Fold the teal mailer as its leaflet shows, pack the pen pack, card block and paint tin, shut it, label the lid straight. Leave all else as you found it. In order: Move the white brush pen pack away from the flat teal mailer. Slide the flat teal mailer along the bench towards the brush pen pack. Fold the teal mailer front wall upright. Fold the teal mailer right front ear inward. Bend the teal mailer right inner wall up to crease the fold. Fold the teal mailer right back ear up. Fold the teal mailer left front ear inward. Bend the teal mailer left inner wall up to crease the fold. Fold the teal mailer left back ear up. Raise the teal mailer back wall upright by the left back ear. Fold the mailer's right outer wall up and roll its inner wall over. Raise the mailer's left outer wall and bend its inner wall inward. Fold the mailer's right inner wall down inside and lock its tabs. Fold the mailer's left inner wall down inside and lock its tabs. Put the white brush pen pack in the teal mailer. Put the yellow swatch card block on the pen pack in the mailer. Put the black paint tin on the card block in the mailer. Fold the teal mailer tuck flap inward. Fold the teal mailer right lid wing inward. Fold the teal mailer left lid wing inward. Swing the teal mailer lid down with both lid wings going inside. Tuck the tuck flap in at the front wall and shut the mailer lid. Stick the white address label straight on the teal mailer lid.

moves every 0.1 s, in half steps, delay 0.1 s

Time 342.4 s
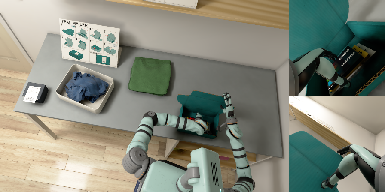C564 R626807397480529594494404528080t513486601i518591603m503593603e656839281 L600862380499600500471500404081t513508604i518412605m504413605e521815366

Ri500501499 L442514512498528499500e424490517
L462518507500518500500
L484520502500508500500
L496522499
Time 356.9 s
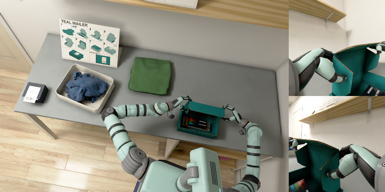C564 R633827382422557527495452587049t512509604i518570605m503570605e660835281 L580827393582556491458548423048t512491604i518429605m503431605e464804364

R495536468521500501500i500499500 L492538468518500490500
R494538472522498503500i500498500 L492540471519500489500i499502500
R495540475521498501500 L492540476518500488500
R498538477519500500500 L490540479517500489500i499503500
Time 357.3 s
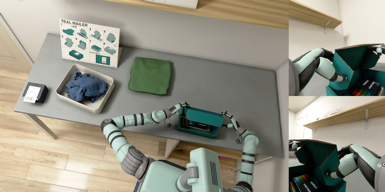C564 R632836375421550535495438579049t514509604i518571605m503570605e653844273 L579835387586551498462561431049t514491605i518429605m503431605e462823353

R500536481516500501500t500501500i500497500 L490538482515498491500t499499500i500502500m500501500
R499532483513500502500 L491536485514498493500t499494499i500504500m500503500
R500518488507500500500t499500500m500499500 L494522491t500490499i500507500m500504500
Ri499497500 L498508496
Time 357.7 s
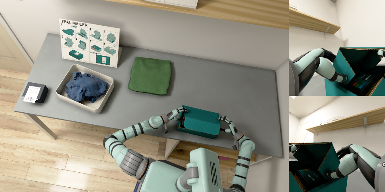C564 R632844371421545541496429570049t513509604i518571605m503571605e645849270 L577843383589545504467571438048t513490605i517430605m503430605e465841335

R498498499500500500500 Lt501493499i500506499m500506499
R498498499 Lt500497499
Lt500499500i500503500
Rt501501500 Lt500501500i500502500m500503500
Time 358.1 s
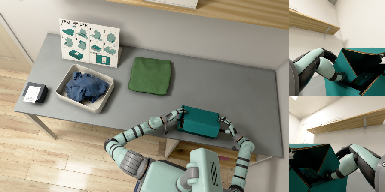C564 R632845370421545541496428569048t512508604i517569605m503570605e644850270 L577844383589545504467572439038t512484604i518434605m503433605e466843333

R501494498t501502500i500501500 Lt501502500i500501500m500502500
R518480495 Lt501504500i500498500m500499500
R535462490498500499500 Lt501509500i500493500m500494500
R534452489492504495500t501500500 Lt501512500i500491500m500491500
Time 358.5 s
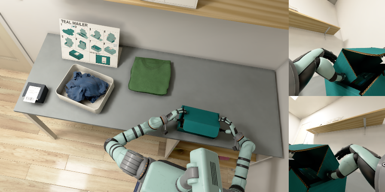C564 R634843370421545541496428569047t513509604i517569605m503570605e646849270 L577844383589545504467572439040t512486604i518433605m503433605e466843333

R520448491483510489500t500499500 Lt501510500i500492500m500492500
R503452492478512486500 Lt501508500i500495500m500495500
R487454494475514484500 Lt501505500i500497500m500497500
R482456495475514484500e550458489 Lm500499500
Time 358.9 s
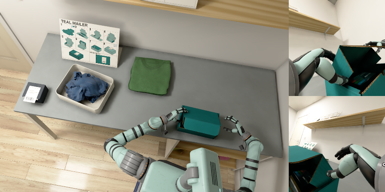C564 R639833368427555540495437578048t513509604i517569605m503570605e656843266 L577844383589545504467572439062t512497604i518423605m503423605e465843333

R481458497475514484500e549452498 Lt500502500m500501500
R478460497473514483500 Li500501500m500502500
R475460498473514483500 Lt500495501i500502501m500501500
R463464498476514482500 Lt500489501i500506501m500502500
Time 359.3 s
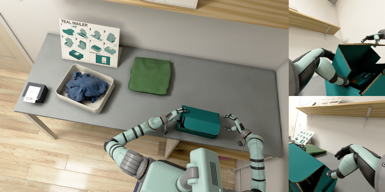C564 R635825368440572534497455589048t513509604i517569605m503570605e668831265 L577844383589545504467572439067t513501604i518421605m503422605e466843333

R451470499478514479500 Lt500485501i500509501m500504500
R430484502481510478500 Lt500482500i499512501m500506500
R409496505485508479500e489486576 Lt500481499i499513500m500507500
R400500504490508479500e472498587 Li500514500m500508500
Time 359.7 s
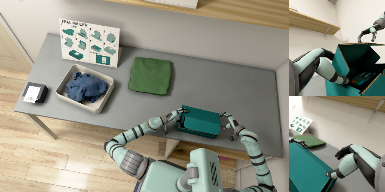C564 R624820368456586526500471596048t513509604i517569605m503570605e674820274 L577844383589545505467572439064t513498605i518421606m503421605e466843333

R397502504491506480500e463496593
R397506504490504479500e453492598 Lt500483500i500512501m500507500
R400508504490504479500 Lt499486500i500511501m500506500
R412512503495504482500 Lt499487500i500509501
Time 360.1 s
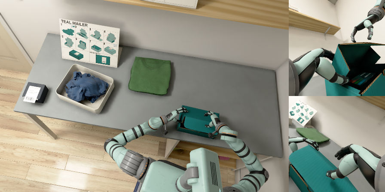C564 R602822369472594521501478598048t513509604i517569605m503570605e666819294 L577844383589544505467572439064t514497605i518421605m503421605e466843333

R432522501497504486500 Lt499488500m500505500
R463530498503502492500
R489534495511500498500 L498496499i499510501
R500530493522500500500 L484482502
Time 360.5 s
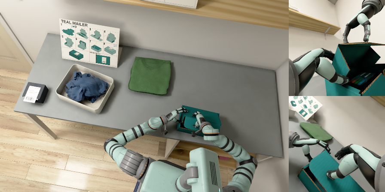C564 R587828370483596520502480598048t513509604i517569605m503570605e655820306 L576844383589544504467572439064t513497605i518421605m503421605e466843333

R503522492529500500500 L470468506499502502500
R502514494519500500500i500498500 L471472519490506505500t501483500
Rt499502500i500498500m500499500 L480484530480512513500t502481500
Rt500507500i500497500m500499500 L492498535475514517500t501507500i501495499m500498500
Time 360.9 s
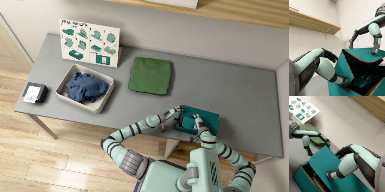C564 R587832369483592535502464593051t513508604i517572605m504571605e656828299 L572841385589546501465569437051t512491605i517429606m503425605e460836337

Rt500509500i500496500m500498500 L499506538472514518500
L501508534471514519500
Rt500507500i500495500m500497500 L501508534472514520500
Rt499504500i500496500 L501508534474514519500
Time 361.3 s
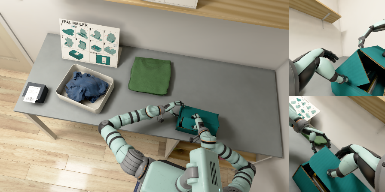C564 R587833370483592535502464593045t514513605i518570605m504570605e656828298 L571843392581556481449549429060t513496605i518424605m503424605e459818354

Ri500497500 L501510534474514519500e534450543
Rt499501500i500498500 L503510533474514519500
Rt499500500i500499500 L503510533474514519500
L505512532472516520500
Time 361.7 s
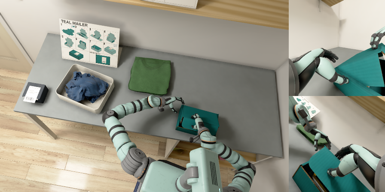C564 R587833370483592535502464593042t514514605i518569605m504569605e656828298 L571846400570559460436526427062t513498605i518424605m503424605e466806364

Rt499499500 L510518528474514519500
L522528514481510514500
L533540500489506510500
Rm500500499 L538542486494502506500
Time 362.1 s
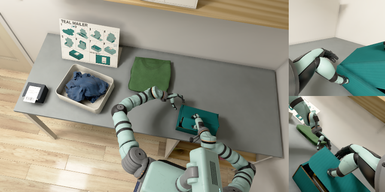C564 R587833370483592535502465593042t513514605i518569605m504569605e656828298 L573851405557558442427504432062t513498605i518424605m503424605e479803371

R499498497503500499500 L535538475
R502506501513500499500 L526522471502500501500
R503516507522500500500m500500501 L516506472
R503520509522500500500 L509498479
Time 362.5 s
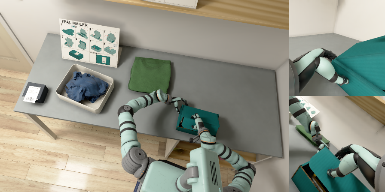C564 R588833370483591539502461592043t513513605i518569605m504569605e656829297 L580859402555557439426500433063t512498605i518423605m503424605e486807371

R504522512514498500500
R503522514
R503520514 Li500503501
R503512509 Li500504501
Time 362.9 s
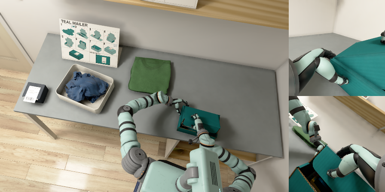C564 R588838373483586548501452587044t513512605i518569605m504569606e656831293 L581859400555558440426500433064t512498605i518421605m503424605e485807371

Lt502499499
Li500505500
hold
R503500499
R501510496503504499500 Lt502498500i500505500
